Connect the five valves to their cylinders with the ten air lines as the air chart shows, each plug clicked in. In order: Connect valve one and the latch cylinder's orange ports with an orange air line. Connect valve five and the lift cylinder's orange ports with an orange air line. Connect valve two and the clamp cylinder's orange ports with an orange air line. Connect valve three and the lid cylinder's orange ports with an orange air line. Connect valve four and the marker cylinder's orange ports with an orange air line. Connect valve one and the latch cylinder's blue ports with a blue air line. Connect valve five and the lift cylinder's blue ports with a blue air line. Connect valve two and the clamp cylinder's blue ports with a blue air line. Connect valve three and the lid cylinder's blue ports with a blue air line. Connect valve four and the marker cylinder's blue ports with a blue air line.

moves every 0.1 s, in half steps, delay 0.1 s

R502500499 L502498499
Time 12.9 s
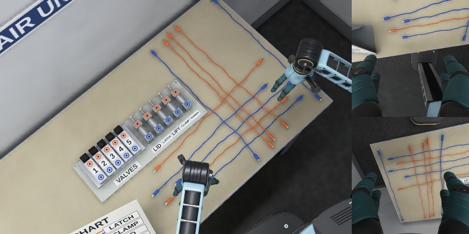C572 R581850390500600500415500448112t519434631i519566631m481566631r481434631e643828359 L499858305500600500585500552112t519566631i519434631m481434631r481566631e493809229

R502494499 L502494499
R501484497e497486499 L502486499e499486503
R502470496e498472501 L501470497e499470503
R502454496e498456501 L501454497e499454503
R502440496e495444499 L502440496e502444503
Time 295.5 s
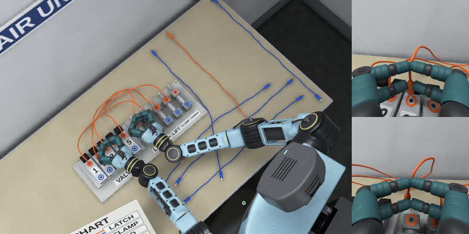C572 R440900381426499567567501574000t519495609i519507610m481506606r481494606e552874354 L410901355418502557557504582000t519506608i519494608m481489609r481511607e502880266

L500508500499498498500
L501512502
L502514499
L502514499
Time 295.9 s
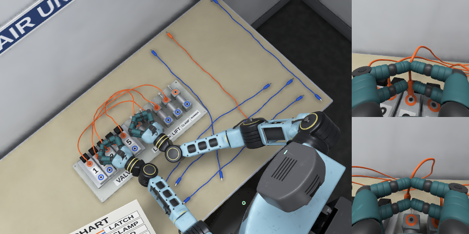C572 R440900381426499567567501574000t519495609i519507610m481506606r481494606e552874354 L410903355417503556556504583000t519506608i519494608m481489609r481511607e502879267

L502512499
L502512499
L502510499
L502510499
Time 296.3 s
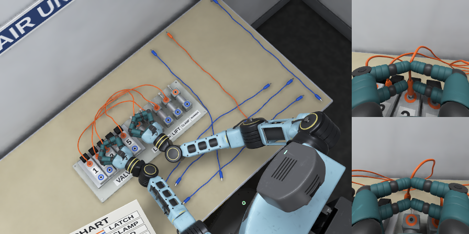C572 R440900381426499567567501574000t519495609i519507610m481506606r481494606e552874354 L410905356417503556556504583000t519506608i519494608m481489608r481511607e500878267

L502508499
hold
hold
hold
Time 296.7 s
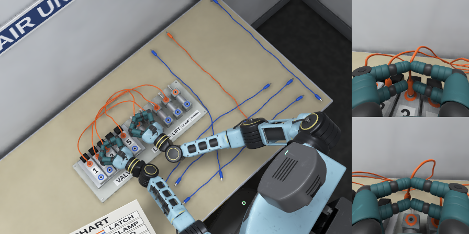C572 R440900381426499567567501574000t519495609i519507610m481506606r481494606e551873354 L410906356417503556556504583000t519506608i519494608m481489608r481511607e499878267

hold
L503502498
hold
hold
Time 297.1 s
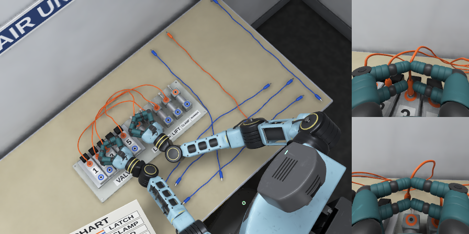C572 R440900381426499567567501574000t519495609i519507610m481506606r481494606e551873354 L410906356417503556556504583000t519506608i519494608m481489608r481511607e499878267

L502502499e482496492
Le471492486
Le465490483
Lt500498498i500504497m500505496r500496498
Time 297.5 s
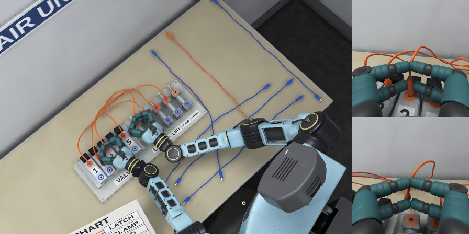C572 R440900381426499567567501574000t519495609i519507610m481506606r481494606e551873354 L410906356417503556556504583000t519506608i519494608m481489608r481511607e497878266

Lt500504500i500497500m500500499r500500501
Lt500508501i500492501m500496501r500503502
Lt500508501i500491501r500504502
Lm500496500r500504501
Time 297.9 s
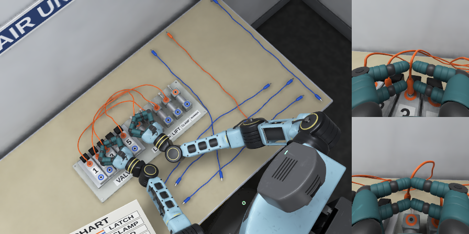C572 R440900381426499567567501574000t519495609i519507610m481506606r481494606e551873354 L410906356417504556556504583006t519512609i519489609m481487609r481513608e494877264

Lt500502500i500497500m500498500
Lr500501500
R504498500
L502498499499500498500
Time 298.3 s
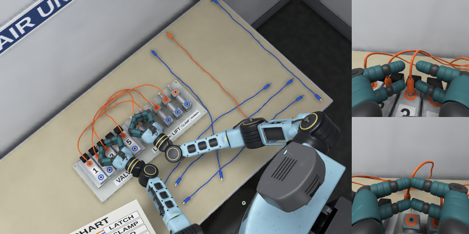C572 R440900381426499567567501574000t519495609i519507610m481506606r481494606e552873354 L410906356417503556556504583014t519515609i519485609m481485609r481516609e494877264

L502498499500500496500
L501498502497500490500
L499496503495500484500
L498494504494498481500
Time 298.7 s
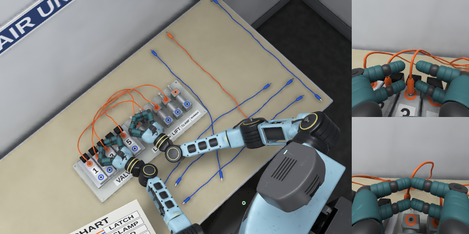C572 R440900381426499567567501574000t519495609i519507610m481506606r481494606e552874355 L410907356417506556556503583014t519515609i519485609m481485609r481516609e495877264

L497494502494500481500
L498496501495500487500
L500496500
hold
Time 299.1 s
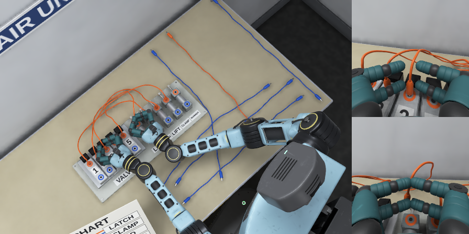C572 R440900381426499567567501574000t519495609i519507610m481506606r481494606e552874355 L409906356419517556556500583014t519515609i519485609m481485609r481516609e500878267

hold
hold
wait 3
L502496496
hold
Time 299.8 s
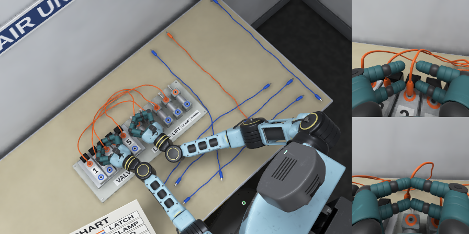C572 R440900381426499567567501574000t519495609i519507610m481506606r481494606e552874355 L409906356418517555556500583014t519515609i519485609m481485609r481516609e500878267

hold
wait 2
L500498500t500495500i500505500m500505500r500495500
hold
L500496500t500495500i500505500m500505500r500495500
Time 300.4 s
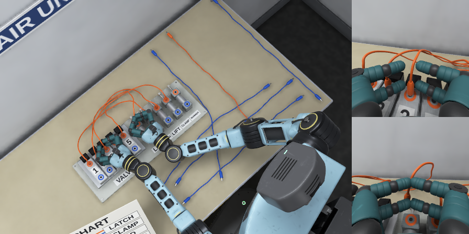C572 R440900381426499567567501574000t519495609i519507610m481506606r481494606e552874355 L409906356418517555556500583012t519514609i519486609m481485609r481515609e500878267

Lt500495500i500505500m500499500r500500499
Lt500495499i500505500m500499499r500501499
Lt500495499i500505500
L503498498t500495500i500505500
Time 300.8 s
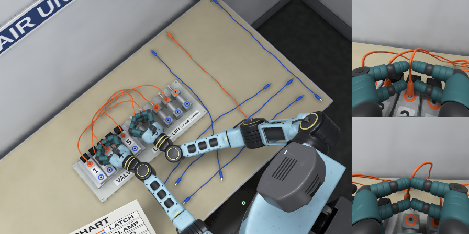C572 R440900381426499567567501574000t519495609i519507610m481506606r481494606e552874355 L408906356418517555556500583000t519508610i519491609m481487610r481513609e500878268

L505500497t500499500i500501500
L504502495t500494495i500509493m500509495r500491495
L502506496t500489489i500516485m500517488r500483488
L501512497t500486485i500520479m500520482r500480482
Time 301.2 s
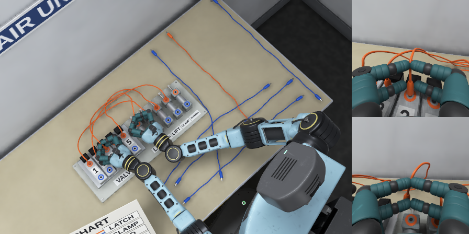C572 R440900381426499567567501574000t519495609i519507610m481506606r481494606e552874355 L409906356418517555556500583000t519507611i519492611m481487609r481514609e500878267

L500518500t500487487i500519481m500519483r500481483
L500522500t500487489i500518483
L499522498t500488489m500518484r500482484
L499522498
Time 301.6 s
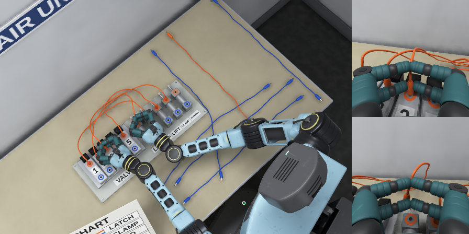C572 R440900381426499567567501574000t519495609i519507610m481506606r481494606e552873354 L409907356418517555556500583000t519505608i519494608m481490608r481510608e499877268

hold
L501516497
L501506497
hold
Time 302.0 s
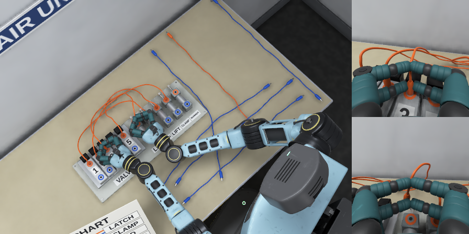C572 R440900381426499567567501574000t519495609i519507610m481506606r481494606e551873354 L409908356419517555556500583000t519505608i519494608m481490607r481510607e498877268

hold
L501506497
hold
hold
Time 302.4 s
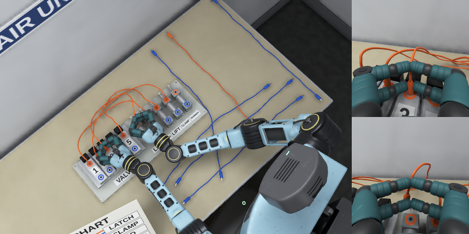C572 R440900381426499567567501574000t519495609i519507610m481506606r481494606e551873354 L409908356419518555556500583000t519505608i519494608m481490607r481510607e498877268

R500500500501500497500 L501502497m500517485
R500500500501498495500 L502500496t500492493i500512489m500513490r500487490
R502500499501496490500e510502517 L508498493t500502498i500501497m500504497r500496497
R502500499503494489500 L516494488t500508501i500492501m500497502r500503502
R504498500502492487500 L529488479t500509501i500490502m500496502r500504502
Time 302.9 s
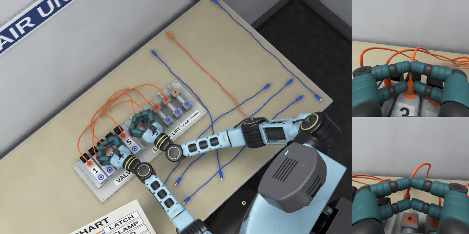C572 R440900381425501566566499575000t519495609i519507610m481506606r481494606e552874355 L409908356419518555556500583000t519507608i519494608m481489607r481511608e499878268

R506500499502492487500 L540480470500500500500t500508502i500491502m500496502
R508498498501492486500 L541466467496500498500t500503501i500495501
R508498498504492486500 L533458469490500494500i500499500m500499500r500501500
R506500499503492485500 L520456479479502487500t500499500
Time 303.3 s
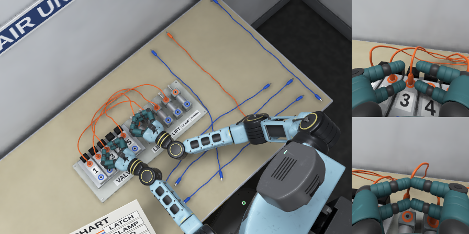C572 R440901381423507563563493578000t519495609i519507610m481506606r481494606e555875359 L414905352419519555556500583015t519515610i519485609m481485610r481515609e507882264

R504500500503492485500 L513460490468504481500
R502500499502492487500 L511466498460506475500
R503500498502492487500 L511468503456508472500
R504498500503494489500 L507466505455508470500e451474528
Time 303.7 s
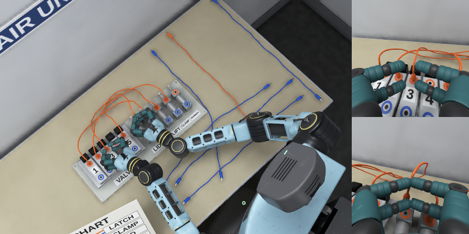C572 R441901381421512560558487580000t519495609i519507610m481506606r481494606e558875361 L416899350422536551557509581013t519515609i519485609m481485609r481515609e502882257

R503498498501494490500 L505462509456508472500e481472564
R504498500500496493500 L501462513459506473500e499468586
L500464516463506475500e500462588
L501470513470504480500e491462569
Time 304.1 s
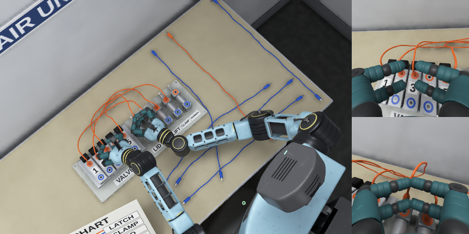C572 R441901381420516557555483582000t519495609i519507610m481506606r481494606e559875362 L417894351431559542562518576013t519515609i519485609m481485609r481515609e497878264

L502476511480502486500e488468548
L501484506489502493500
hold
hold
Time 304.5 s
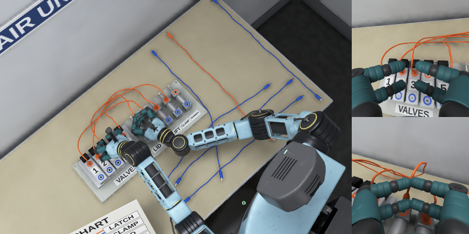C572 R441901381420516557555483582000t519495609i519507610m481506606r481494606e559875363 L416891353437568537565522573013t519515609i519485609m481485609r481515609e496873273

hold
hold
R502504499
R502508499
R504512500
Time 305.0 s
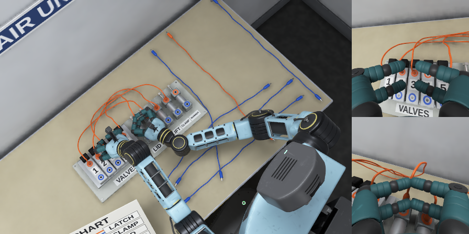C572 R441901381420516557555483582000t519495609i519507610m481506606r481494606e559875363 L416891353437569536566522572013t519515609i519485609m481485609r481515609e496873274

R504514500
R504512500
R502508499
R502504499
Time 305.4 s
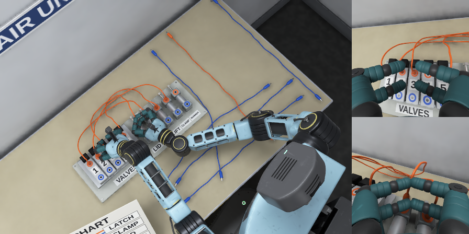C572 R441904381420516557555483582000t519495609i519507610m481506606r481494606e559876362 L416891353437569536566522572013t519515609i519485609m481485609r481515609e496873274

R502502499
hold
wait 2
R503500498
hold
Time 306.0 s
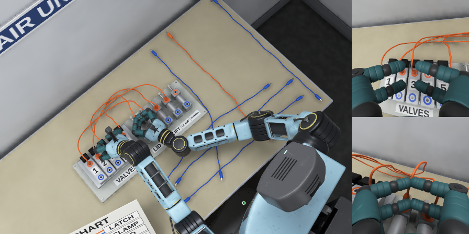C572 R441904381420516557555483582000t519495609i519507610m481506606r481494606e559876362 L416891353437569536566522572013t519515609i519485609m481485609r481515609e496873274

R503504498
R502506499
R501508497
R499506498
R499506498
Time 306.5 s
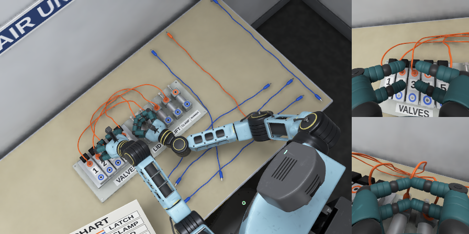C572 R442905381420516557555483582000t519495609i519507610m481506606r481494606e559876361 L416891353437569536566522572013t519515609i519485609m481485609r481515609e496873274

hold
R500504500
hold
hold
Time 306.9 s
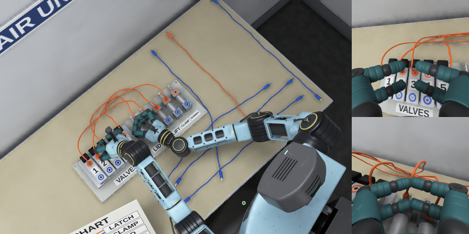C572 R441906381420516557555483582000t519495609i519507610m481506606r481494606e558875361 L417891353437569536566522572013t519515609i519485609m481485609r481515609e496873274

hold
hold
R501500502
R502500503
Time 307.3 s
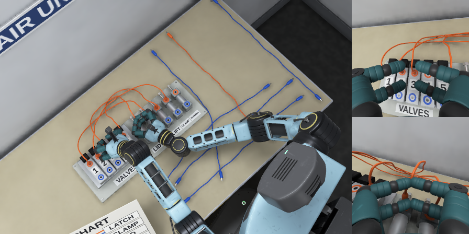C572 R441906381420516557555483582000t519495609i519507610m481506606r481494606e558875361 L417891353437569536566522572013t519515609i519485609m481485609r481515609e496873274

R501500506
R502500508
R501500506
hold
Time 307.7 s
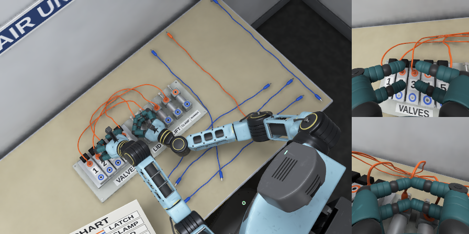C572 R441906382420516557555483582000t519495609i519507610m481506606r481494606e558875361 L416891353437569536566522572013t519515609i519485609m481485609r481515609e496873274

R501502502
hold
hold
R502500499
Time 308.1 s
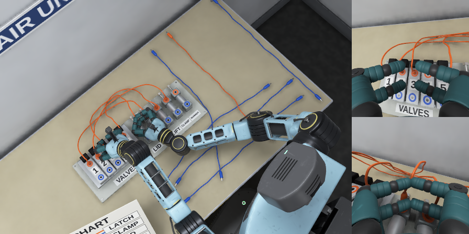C572 R441906382420516557555483582000t519495609i519507610m481506606r481494606e558875361 L417891353437569536566522572013t519515609i519485609m481485609r481515609e496873274

hold
hold
R503500498t500505496i500492494m500498499r500502499
R507500496t500499498i500498496m500502501r500498501
R509500495t500492499i500505498m500507502r500493502
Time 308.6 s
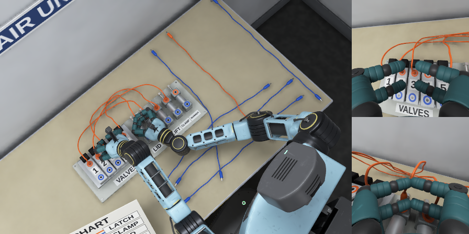C572 R441906382420516557555483582000t519495609i519507610m481507606r481494606e558875361 L416891353437569536566522572013t519515609i519485609m481485609r481515609e496873274

R509498495t500490500i500508499m500508503r500491503
R504498495498504501500i500508500
R503496494494508506500i500505501
R501498490489514509500
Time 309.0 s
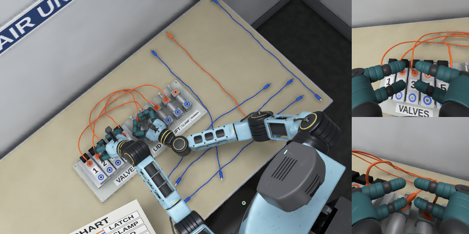C572 R442906382420517558556484581012t519486609i519514609m481514609r481486609e559876361 L416891353437569536566522572013t519515609i519485609m481485609r481515609e496873274

R499498487484518512500m500501500
R497498488482520513500
R498498489482518513500
R500498493487514510500
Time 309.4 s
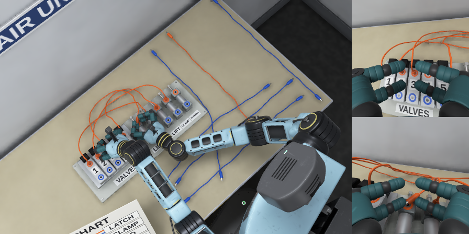C572 R441906380425517564564494577014t519485609i519515609m481515609r481485609e556876357 L416891353437569536566522572013t519515609i519485609m481485609r481515609e496873274

hold
hold
hold
hold
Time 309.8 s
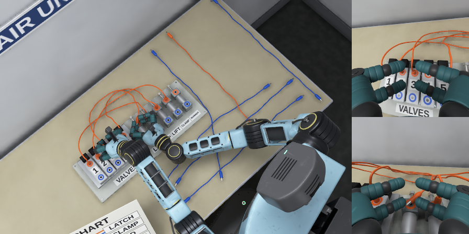C572 R441906380427517566567500574014t519485609i519515609m481515609r481485609e554875354 L416891353437569536566522572013t519515609i519485609m481485609r481515609e496873274

R509490495503502501500t500489501i500511501m500511501r500489501
R518480492504506502500t500488502i500512502m500512502r500488502
R526466492498512508500
R529454497488518516500
R526448506475520524500e514508501
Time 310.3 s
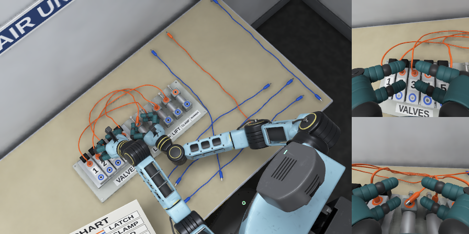C572 R443904379429516568569500572034t519474611i519525611m481525611r481475611e556877354 L416891353437569536566522572013t519515609i519485609m481485609r481515609e496873274

R525446511463518528500e517508506
R523448517456516528500
R524452518452516525500
R527458524453522518500
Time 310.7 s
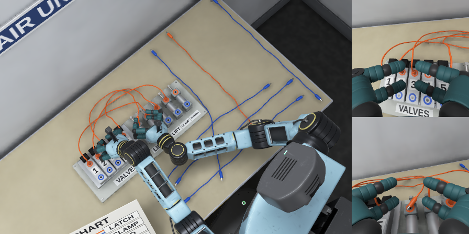C572 R447897380433518572574519564037t519473611i519527611m481527611r481473611e559878355 L416891353437569536566522572013t519515609i519485609m481485609r481515609e496873274

R531464526457530509500
R541476532468540500500
R550488536478546494500
R549498534477544488500
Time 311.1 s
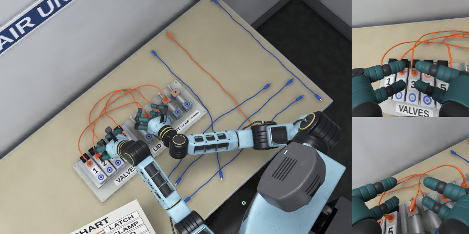C572 R452890385443533575580542543037t519473611i519527611m481527611r481473611e560879352 L417891353437569536566522572013t519515609i519485609m481485609r481515609e496873274

R542502529467536487500e469486486
R527504524456528484500
R515502519451522482500
R508504514448518482500
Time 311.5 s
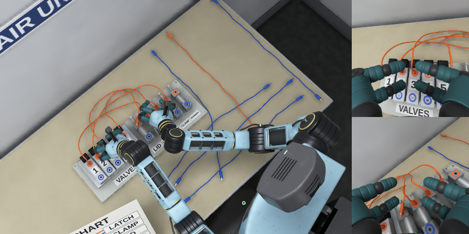C572 R460891390462550578590541517037t519473611i519527611m481527611r481473611e556878349 L416891353437569536566522572013t519515609i519485609m481485609r481515609e496873274

R504502511446516483500
R502502511444516484500
R500504512445516485500
R498504513448516486500
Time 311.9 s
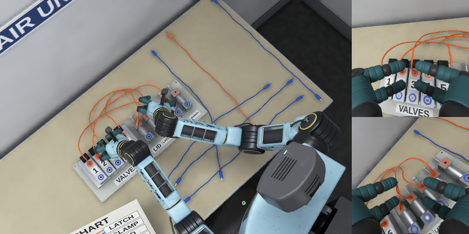C572 R461892393475574562594534497037t519473611i519527611m481527611r481473611e547872348 L416891353437569536566522572013t519515609i519485609m481485609r481515609e496873274

R498504513454514487500
R499502510464510489500
R499502505474506492500
R499500503
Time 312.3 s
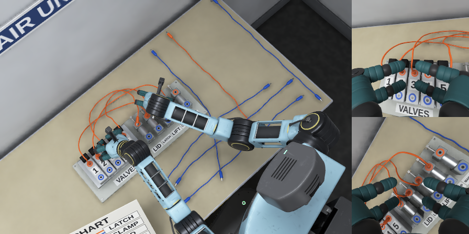C572 R460894395486590541595523481037t519473611i519527611m481527611r481473611e539864351 L416891353437569536566522572013t519515609i519485609m481485609r481515609e496873274

R501498502495502499500
R503498501
hold
hold
